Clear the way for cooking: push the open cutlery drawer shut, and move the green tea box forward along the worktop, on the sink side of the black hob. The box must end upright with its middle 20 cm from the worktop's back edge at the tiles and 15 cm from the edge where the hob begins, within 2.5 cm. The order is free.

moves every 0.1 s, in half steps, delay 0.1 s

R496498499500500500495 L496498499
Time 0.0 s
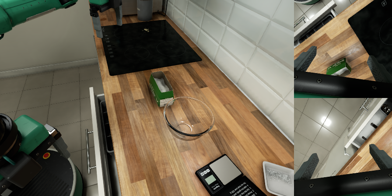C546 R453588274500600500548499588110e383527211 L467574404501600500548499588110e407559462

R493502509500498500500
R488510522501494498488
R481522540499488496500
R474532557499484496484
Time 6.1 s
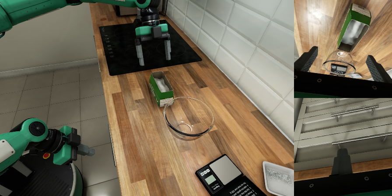C546 R454646317556581517472500596000e397561228 L512597384516588454591504540104e420553454

L515546490487518488500
L504532495490512491500
L498512499495506495500
L496500499
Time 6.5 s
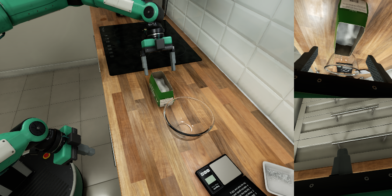C546 R454646317556581517472500596000e397561228 L516607382516582445596500528104e423553453

hold
hold
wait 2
R494496498 L496494499
L494494498
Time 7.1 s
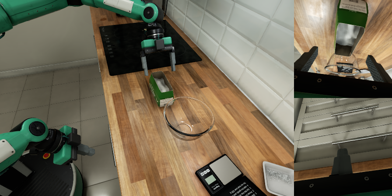C546 R454646317556581517472500596000e397561228 L516607382516582445596500528104e423553453

R496496499 L494494498
hold
Le508484492
hold
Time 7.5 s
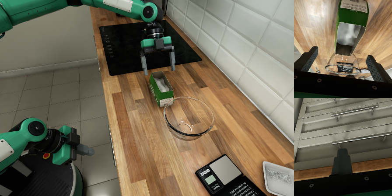C546 R454646317556581517472500596000e397560228 L516606382516582445596500528104e422553453

hold
L497500497
L497508495
L500520494
L501538488500502500500
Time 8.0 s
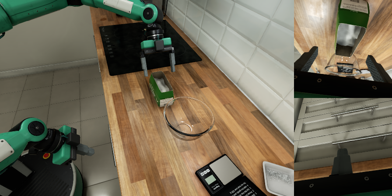C546 R454646317556581517472500596000e397560228 L516608382516582445596500528104e423553453

L502550484e525482478
L503556482e527480476
L502552484e528478475
L499542489e527486476
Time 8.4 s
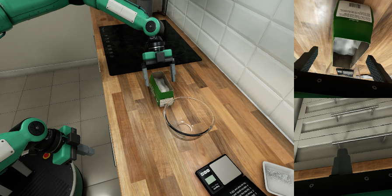C546 R454646317556581517472500596000e397560228 L517620378515582445596500527104e427551449

L500526494e519492483
L497514497e514494487
Le508496492
hold
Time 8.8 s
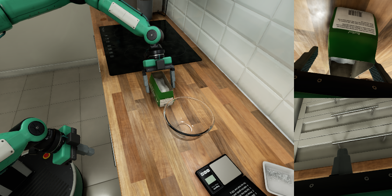C546 R454646317556581517472500596000e397560228 L518625377515582445596500527104e430548447

L496496499500500500460
L496496499500500500460
L496498499500500500460
L496498499500500500478
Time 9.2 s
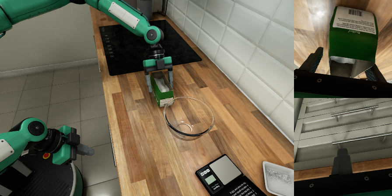C546 R454646317556581517472500596000e397560228 L517625377515582445596500527072e430548447

hold
hold
L496494499
L496482499
L498468499e504482495
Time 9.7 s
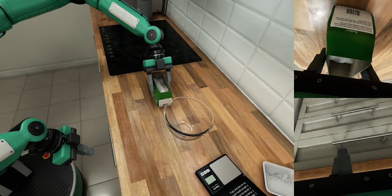C546 R454646317556581517472500596000e397560228 L517625377515582445596500527065e430548447

L498462499e504472493
L497460497e504480495
L496474499e504486495
Le505496495
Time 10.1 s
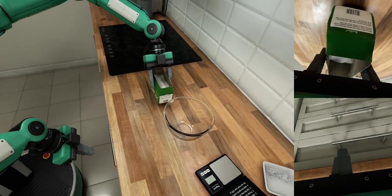C546 R454646317556581517472500596000e397560228 L517619377515582445596500527065e429545447

hold
hold
L514496510500488500500
L534494520500474500500
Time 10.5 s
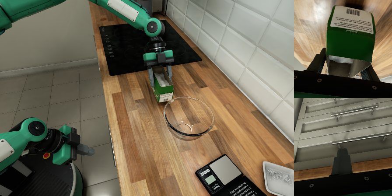C546 R454646317556581517472500596000e397560228 L518618377515582445596500527065e429544447

L543494524500466500500
L546496527501464498500
L548494530501462498500
L548494530501462498500
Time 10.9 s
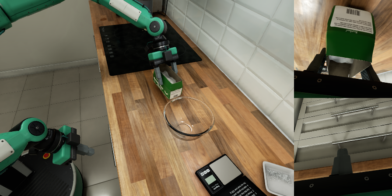C546 R454646317556581517472500596000e397560228 L527618382527582449588500548065e430543445

L546494529500464500500
L548494530502464501500
L547496532502462499500
L546494529501462498500
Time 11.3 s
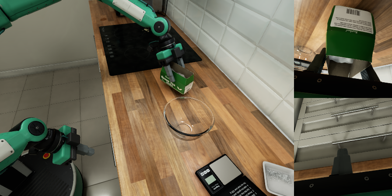C546 R454646317556581517472500596000e397560228 L538618389540582459571501570065e433539441

L545494531500462500500
L545494531500464500500
L545498531501464498500
L542504528502466499500
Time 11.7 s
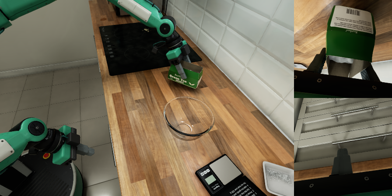C546 R454646317556581517472500596000e397560228 L549617395550582472549501587065e439535434

L531518521502480499500
L520532512
L506532508500498500500
L499520502
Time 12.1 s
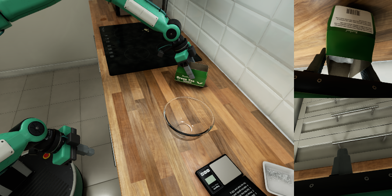C546 R454646317556581517472500596000e397560228 L557622400554582481534500594065e444536427

L496506499
hold
L494498498
Le507504491
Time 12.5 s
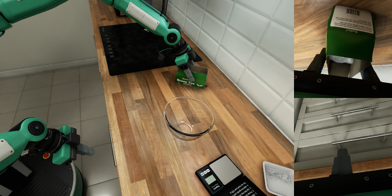C546 R454646317556581517472500596000e397560228 L557625401554582481534500594065e445538427

hold
hold
L496498499500502500527
hold
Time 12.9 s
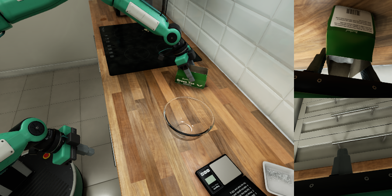C546 R454646317556581517472500596000e397560228 L557625401554582481534500594065e445538426

hold
hold
hold
L492484500
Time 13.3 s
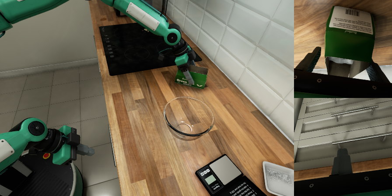C546 R454646317556581517472500596000e397560228 L557626401554582480534500594092e445538427

L489468501
L484448504
L478434504e482464512
L468420504
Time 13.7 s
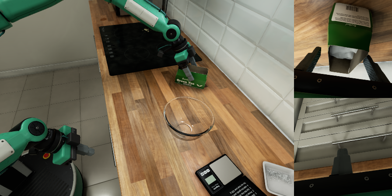C546 R454646317556581517472500596000e397560228 L556620401554582480534500594092e443535429

L456414500
L438426497
L424442491
L420456488e449452525
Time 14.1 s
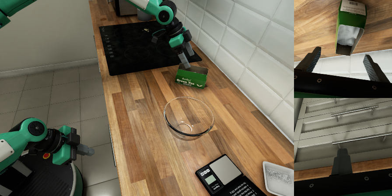C546 R454646317556581517472500596000e397560228 L547604402554582480534500594092e433524436

L428468488
L447478489
L463486492
L478492496
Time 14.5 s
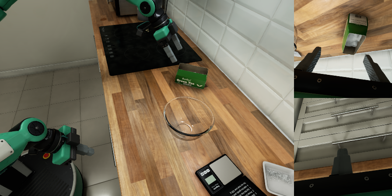C546 R454646317556581517472500596000e397560228 L533596399554582480534500594092e423514440

hold
hold
hold
hold
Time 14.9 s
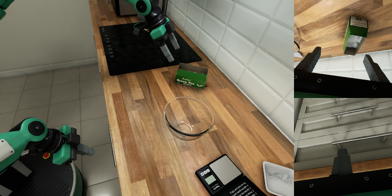C546 R454646317556581517472500596000e397560228 L531596399554582480534500594092e421513441

hold
hold
hold
hold
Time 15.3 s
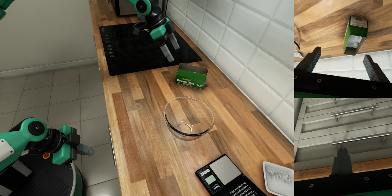C546 R454646317556581517472500596000e397560228 L531596399554582480534500594092e421513441

hold
hold
hold
hold
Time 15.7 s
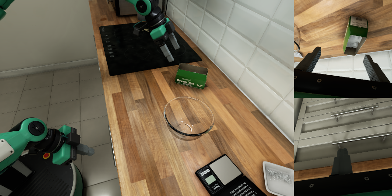C546 R454646317556581517472500596000e397560228 L531596399554582480534500594092e421513441

done
